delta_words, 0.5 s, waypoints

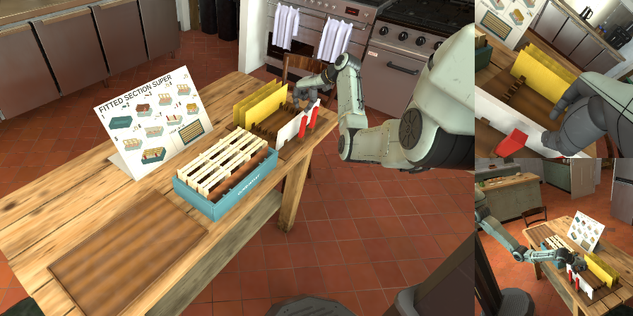R 288 722 1072, -2 100 1, -74 -3 67, 12, tips 20 34 149, 21 78 150, 8 53 89, -13 48 80. Base. Camera 871, 2 69 72, 100 -2 0

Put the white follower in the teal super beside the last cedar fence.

R right 2 down 11 away 3 tipaway 0t500500500i500501500m500500501r500500500 B500500500
